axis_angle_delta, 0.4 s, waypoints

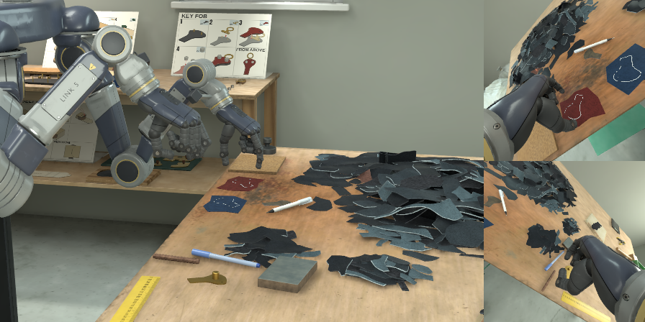R 470 -275 173, 0 0 -100, 100 9 0, 10, tips 18 29 106, 18 65 108, 6 43 74, -10 40 66, -22 39 59. L 490 189 54, 0 0 -100, -99 14 0, 45, tips 15 -6 124, 15 -88 125, 6 -44 75, -10 -40 67, -21 -39 60. Base. Camera 851 -1585 532, -19 95 -25, 98 20 0

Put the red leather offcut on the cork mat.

right position: 0.0 0.0 0.0; gripper: 1.2; thumb: 0.0 0.0 0.0; index: 0.0 0.1 -0.1; middle: 0.0 0.0 0.0; ring: 0.0 0.0 0.0; little: 0.0 0.0 0.0
left position: -0.2 -0.9 -3.2; rotation: -0.26 -0.09 -0.96 1.3; gripper: 4.0; thumb: 0.0 -0.3 0.0; index: 0.0 0.4 0.0; middle: 0.0 0.0 0.0; ring: 0.0 0.0 0.0; little: 0.0 0.0 -0.1
base: 0.0 0.1 0.0
